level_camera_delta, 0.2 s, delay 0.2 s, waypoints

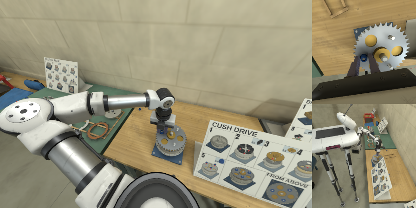R 32 479 308, 0 100 0, 97 0 -25, 26. Base. Camera 1468, 0 68 73, 100 0 0

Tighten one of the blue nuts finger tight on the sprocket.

R500500500501391500500 B500500500
